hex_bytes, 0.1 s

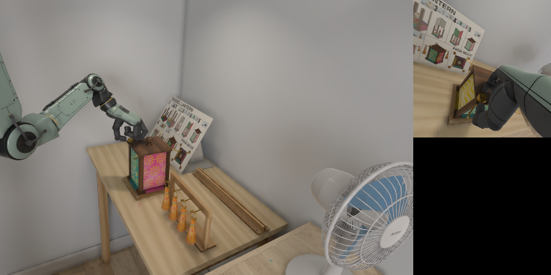R -262 468 995, 5 100 0, 99 -5 9, 18, tips 21 30 129, 23 81 130, 8 53 80, -13 51 71. Base. Camera 660, 4 39 92, 99 -10 0

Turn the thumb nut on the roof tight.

8008008007FF80578FD8B8008008008008008008007FB81F8017FF810800800800
